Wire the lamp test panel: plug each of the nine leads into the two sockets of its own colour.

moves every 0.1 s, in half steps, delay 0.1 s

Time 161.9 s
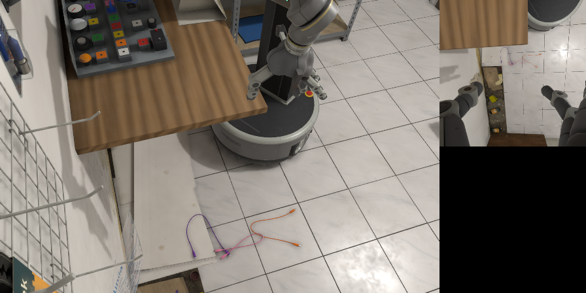C555 R542691421488599510598510519109t500433676i530624657m500565678r470625657e541608512

hold
R508514489492522502500t500508500m500497500
R514530480482546505500t500515500m500489500
R518534479478556506500m500489500
R516528480474560503500t500508500m500489500
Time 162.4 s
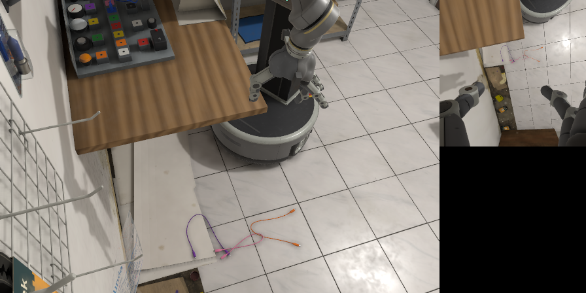C555 R543696419487599504599513495095t500441676i530624657m500559678r470625657e542608512

R513526483471564502500m500488498
R512524484470564501500t500502500m500488494
R512522484471564498500t500505500m500488489
R513522486471564493500t500509495m500487484e505484513
R511520487470562492500t500512490m500489487e505484513
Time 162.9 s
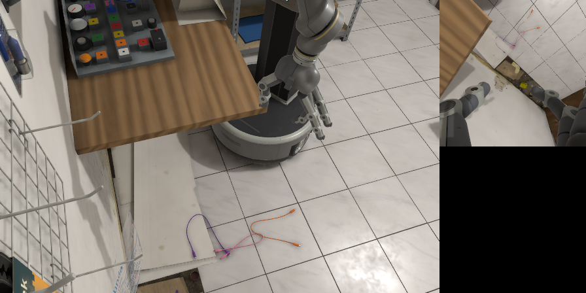C555 R547702414485598489581506441072t500446676i530624657m500542673r470625657e544604515

R512520489470562492500t500512486m500489492
R512520489471560489500t500512485m500490497
R511518487470560487500t500510490m500495500
R509518488471560484500t500507494m500495500
R510518490470558483500t500505498m500495500
